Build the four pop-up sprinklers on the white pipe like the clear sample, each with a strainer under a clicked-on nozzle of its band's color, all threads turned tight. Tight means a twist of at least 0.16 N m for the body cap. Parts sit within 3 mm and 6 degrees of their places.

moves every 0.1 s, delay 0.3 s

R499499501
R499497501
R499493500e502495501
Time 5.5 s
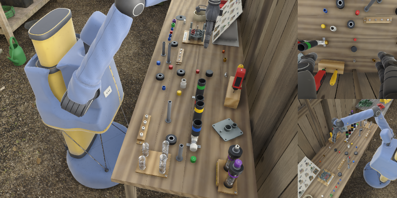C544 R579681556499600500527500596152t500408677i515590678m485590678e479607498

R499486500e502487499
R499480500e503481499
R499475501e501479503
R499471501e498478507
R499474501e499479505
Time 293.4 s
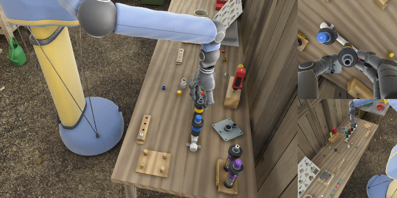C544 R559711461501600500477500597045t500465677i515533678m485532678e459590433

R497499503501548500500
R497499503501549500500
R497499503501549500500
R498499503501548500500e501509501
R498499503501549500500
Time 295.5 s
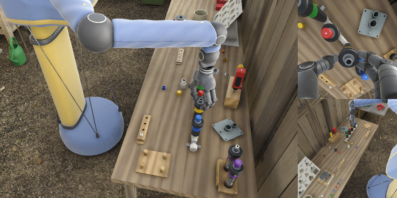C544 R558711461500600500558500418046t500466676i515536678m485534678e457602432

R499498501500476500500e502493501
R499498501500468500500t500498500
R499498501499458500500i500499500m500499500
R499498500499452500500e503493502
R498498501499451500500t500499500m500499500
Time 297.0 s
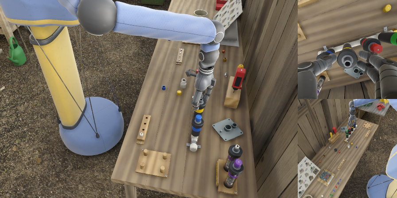C544 R558712461500600500537500593054t500461676i515538679m485537678e460586434

R499499501499451500500e506490505
R500497502499451500500
R499497502499451500500
R499497502500455500500
R498499501500473500500
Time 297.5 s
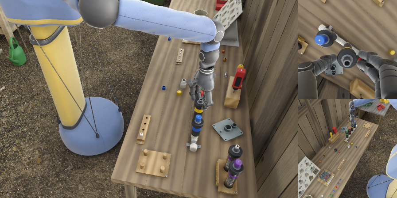C544 R558712461500600500457500590054t500461676i515538679m485537678e461581435

R499499501500491500500
hold
hold
R499498502500502500500t500505500i500494500m500495500
R499498502500505500500
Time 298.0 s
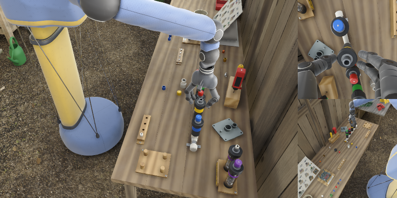C544 R558711461500600500413500549054t500461676i515538679m485537678e462577436

R499498501500513500500t500499500i500494500m500495500
R498498501500523500500t500499500i500494500m500495500
R498499501500535500500i500499500m500495500
R499499501500545500500i500500499m500495500e500512499
R499499501500549500500t500506499i500496499m500497499
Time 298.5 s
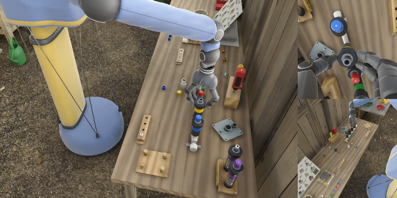C544 R558711461500600500421500561049t500462677i515533679m485532678e462579436

R499498501500549500500t500512497i500490497m500492497
R499499501500549500500t500518495i500485496m500487496e499514498
R499499501500548500500
R499498501500549500500t500517496m500486497
R498498501501549500500m500486496e500510499
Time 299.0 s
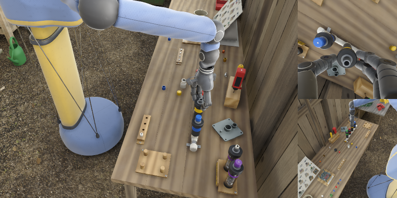C544 R558712461500600500492500600045t500463676i515530678m485531678e460585434

R498498501501549499500
R498498501500549500500
R498498501500549500500
R498498502500548500500e502511501
R497498502500548500500
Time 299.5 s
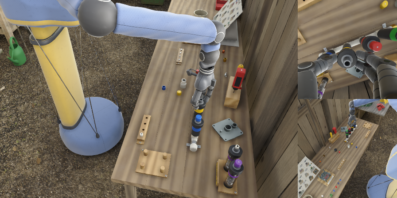C544 R558712461500600500574500567044t500464676i515530678m485531678e459591433

R497498502501549500500e499509500
R498498501501550500500
R498498499500550500500t500514496m500481495
R497499497500550500500i500491498m500480495e499511500
R496500497500545500500
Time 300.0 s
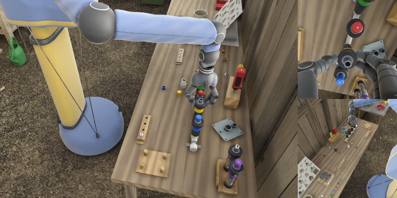C544 R558712462500600500599500485043t500465676i515528678m485534678e458595433

R493499495500535501500i500492498m500482496
R493500497500522501500
R493501498499511501500
R492501498
hold
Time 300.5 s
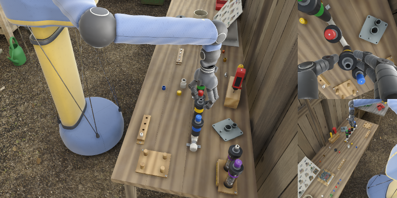C544 R560711462501600501563500422041t500467676i515526677m485535679e457599433

R492501497500502501500
Rt500507498i500495498m500490498
R492500498t500501500i500499500m500499500
Rt500499500i500501500m500501500
R493499498t500497500i500502500m500502500
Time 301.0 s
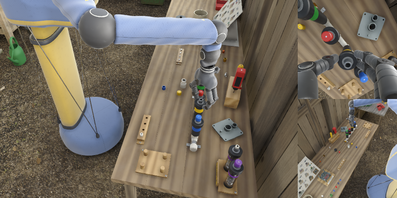C544 R560711462501600500559500420041t500467676i515526677m485535679e457599432

R493494498t500496500i500502500m500503500e502493501
R496483500i500499499e503483501
R498479502m500501500e505480502
R500486503t500501500i500501499
R500494502t500500501i500505500m500499499
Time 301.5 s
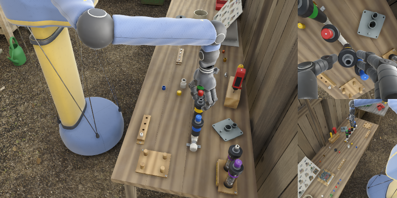C544 R558710461500600500558500418050t500463676i515533679m485538679e456595432

Ri500506501
Rm500499500
Rt500499500m500499500
Ri500501500
hold
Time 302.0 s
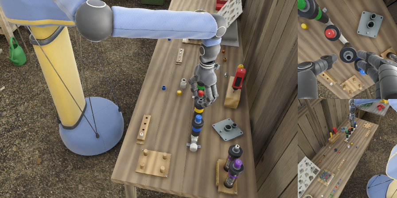C544 R558705461500600500558500418052t500462677i515535678m485538678e457592432

hold
R499498502
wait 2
R497486501500497500500t500503500i500496500m500496500e502486500
R494475500500492500500t500512500i500488500m500488500
R487476498499480500500i500488500m500488500e493469496
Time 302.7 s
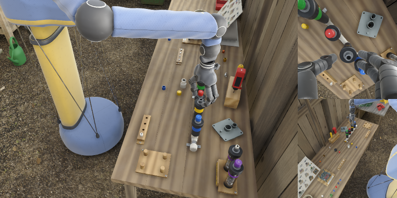C544 R558705461500600500558500418053t500461676i515537678m485537678e457592432

R479487496499468500500t500504500i500498500m500498500e487474493
R475492494500461500500t500505499i500495499m500495499e482485490
R472500493500456501500t500501500i500499500m500499500e479497488
R470506493500453500500t500507498i500493498m500493498e479499489
R470510493499451500500t500512496i500490497m500490497e477502488
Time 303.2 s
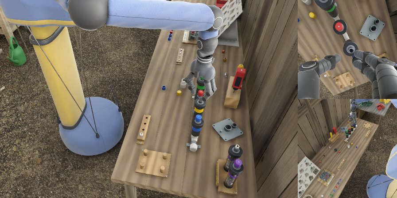C544 R552697460501600499583499444034t500471677i515528678m485528678e450579428

R470511493499451500500t500499500i500501500m500501500e476501488
R469513493500452500500t500502500i500498500m500498500e478502490
R471513494500453500500t500495503i500503502m500503502e479502491
R472513494500454500500t500504500i500497500m500497500e479505491
R473515494500456500500t500510497i500492498m500492498e479511491
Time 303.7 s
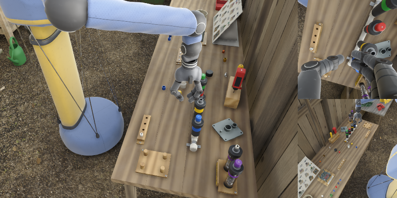C544 R536702455501600500596499529021t500478675i515521677m485522677e437579422

R473516493500456500500t500498501i500501501m500501501e480509492
R472517493499454500500i500504501
R471518494500453500500
R470519493500453500500
R471519493500453500500t500499500m500501500e483504495
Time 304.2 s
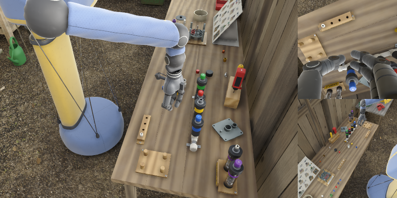C544 R521711451501600502542498591016t500481675i515519677m485519677e425581417

R471520494499453500500e486502496
R473520494500455500500
R472521494500455501500
R472523494499455500500
R474522494499457500500
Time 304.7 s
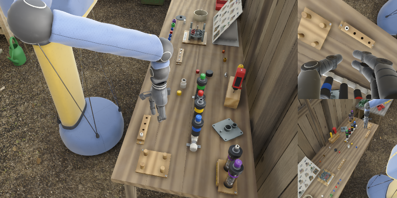C544 R506722448499600502457498590025t500476677i515523678m485523678e416584414

R477521494500463500500
R482517496500470500500
R486513498500478500500
R491508499500487500500
R495503500499494500500e488518499
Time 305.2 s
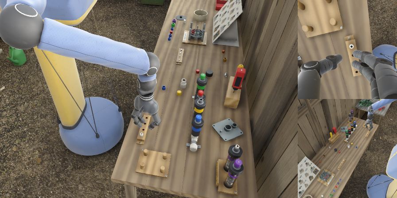C544 R492735444497600501407497536025t500476677i515523678m485523678e409588413

hold
hold
hold
hold
hold
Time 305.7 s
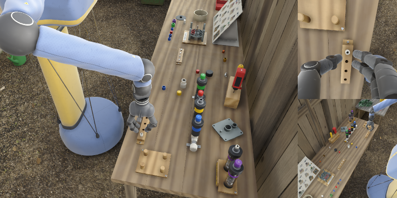C544 R489738443497600500402497519025t500476677i515523678m485523678e406593412

hold
R500499501
hold
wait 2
R499505501t500505500i500495500m500495500
R499512501
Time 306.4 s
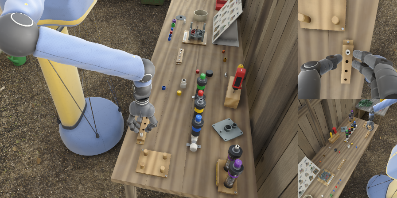C544 R490738443497600500402497519025t500476677i515523678m485523678e406593413

R499514502t500505500m500495500
R500511502t500505500i500495500m500494500
R499509501t500505500i500495500m500494500
R499507501t500505500i500495500m500494500
Rt500505500i500495500m500494500
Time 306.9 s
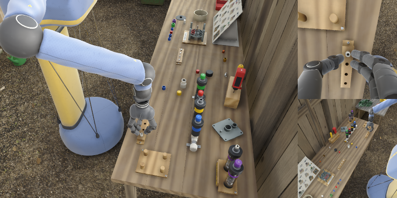C544 R490744443497600500402497519014t500481677i515518678m485517678e409595413

Rt500500499i500500499m500494500
Rt500499500m500494500
Rt500504498i500496498m500499499
R500498501t500506498i500495499m500501499
R500493501
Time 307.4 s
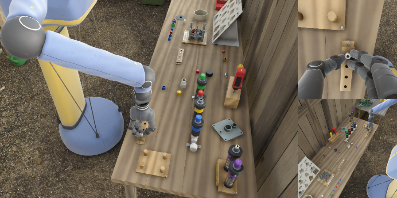C544 R490746443497600500402497519005t500484677i515516678m485509678e410595413

R499484501m500500499
R501472502t500503499
R506462503
R517457507e504487500
R527456509e517487503
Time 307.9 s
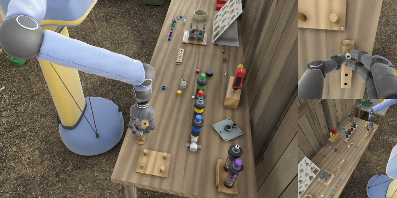C544 R490740443498600500402498519003t500487676i515516678m485509677e407594413

R535458512e525488505
R540461514e532488507
R542466514e535488508
R544468515e539487511
R544471515500500500500
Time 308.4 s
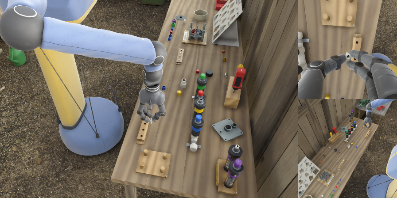C544 R503721447498600500402498519003t500486676i515515678m485508677e411588413

R546472516
R547474516
R548477516
R549478516e545491522
R548481516e544488524
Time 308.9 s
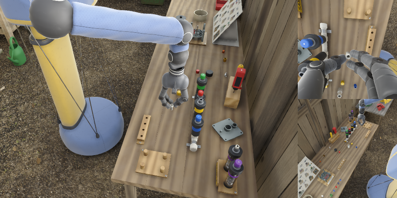C544 R530704455497600501402497519003t500486676i515515678m485508677e436581421

R542485515e541483525
R533489512e533485522
R524493509
R515499506
R507500503
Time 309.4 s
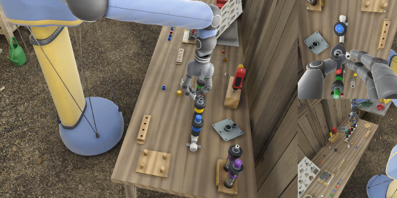C544 R554696462497600501402497519003t500486676i515515678m485508677e458573433

hold
hold
R499498502
hold
hold
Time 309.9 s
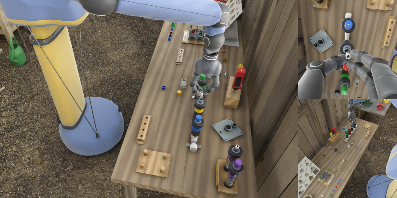C544 R559696463498600500402497519003t500486676i515515678m485508677e461573436

R500501500499500502500
R501503499498500504500
R501506500498500504500
R500509501
R499512502i500494498
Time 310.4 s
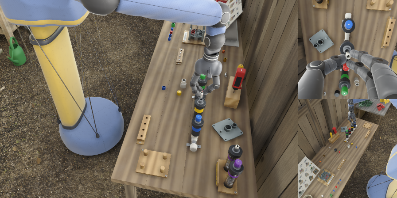C544 R559697463495600499402495519003t500486676i515515678m485508677e464573438

R499511501
R499508501
R499505501
R499502502
hold
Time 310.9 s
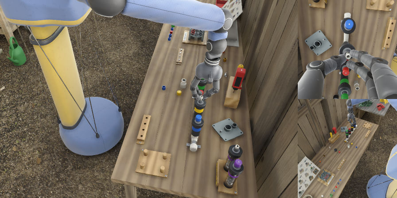C544 R559703462493600498402493520003t500486676i515515678m485508677e467576439

hold
hold
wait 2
R499499501t500501500i500497499
Rt500499500i500499500
R499500501t500499500i500502500m500502500
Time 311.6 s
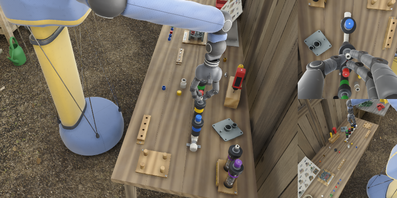C544 R559704463493600498402494519003t500486676i515515678m485508677e467577439

Rt500497500i500503500m500503500
R499498501t500496500i500504500m500505500
R498495502t500492500i500508500m500510501
R496487504t500485500i500514500m500518501
R491480508i500511500m500516501
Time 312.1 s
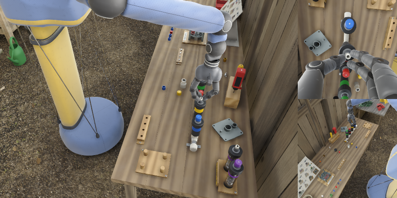C544 R559705463493600498402493519007t500484677i515517678m485510677e467577439

R479480518t500492500
R467487529i500502500e484494489
R464496537e486499490
R466503541501500500500m500501500e492504494
R473510544e500508499
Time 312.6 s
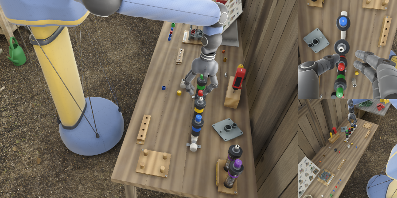C544 R551698469494600498402494520038t500469677i515530678m485529678e461573436

R480514546501500500500e506509503
R487519547501500500500e513514507
R492522547501500500500e519515512
R498526545e523517515
R501530543502500499500e524521518
